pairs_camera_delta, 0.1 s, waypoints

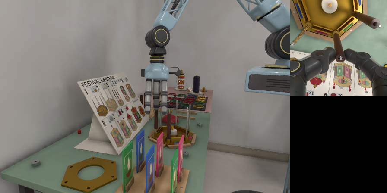R 47 37 795, -1 99 12, -8 12 -99, 9, tips 0 -16 175, 30 95 176, 0 17 178, -30 99 175. Camera 357, 0 -98 -21

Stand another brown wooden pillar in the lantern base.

position x=+0 y=+11 z=+3 rotation rx=+0.1 ry=-0.1 rz=+0.2 grip=-9 thumb thumb_x=+0 thumb_y=+11 thumb_z=-4 index index_x=+0 index_y=+0 index_z=+0 middle middle_x=+0 middle_y=-17 middle_z=-6 ring ring_x=+0 ring_y=+0 ring_z=+0
